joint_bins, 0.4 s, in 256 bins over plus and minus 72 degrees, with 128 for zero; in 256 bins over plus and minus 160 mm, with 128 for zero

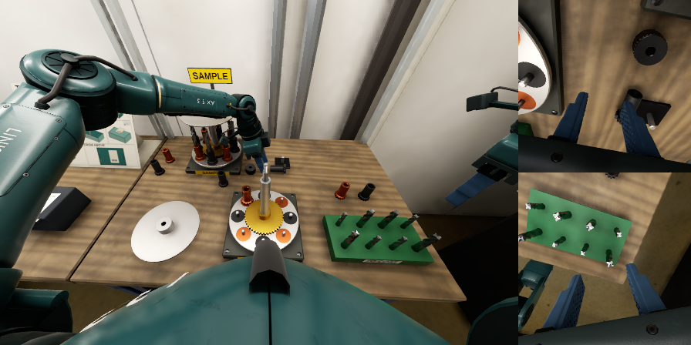R joints 139 85 -118 124 -76 105 9, 321 -369 233, 0 0 -100, 51 -86 0, 50. L joints 102 11 -122 70 -52 56 131, 539 6 82, -3 -30 -95, 100 -6 -1, 40. Torso joints 409. Base. Camera 110 3 487, 69 3 -72, 4 -100 0

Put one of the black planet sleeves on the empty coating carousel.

128 128 128 128 128 128 128 117 113 107 133 84 132 141 112 93 128 128 128 128
